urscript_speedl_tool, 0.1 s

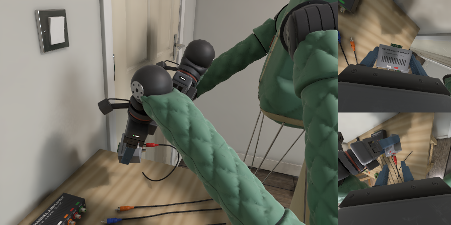R -3 301 637, -46 73 -50, 5 59 81, 34. L -88 362 587, -29 91 30, 2 -31 95, 79. Camera 473, 2 41 91, 100 -5 0

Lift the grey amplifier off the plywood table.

speedl(in_tool([-0.007, -0.005, 0.042, -0.04, -0.02, -0.01]), a=5) # right
rq_move(176) # right
speedl(in_tool([-0.009, 0.024, -0.026, -0.25, -0.07, -0.26]), a=5) # left
rq_move(94) # left
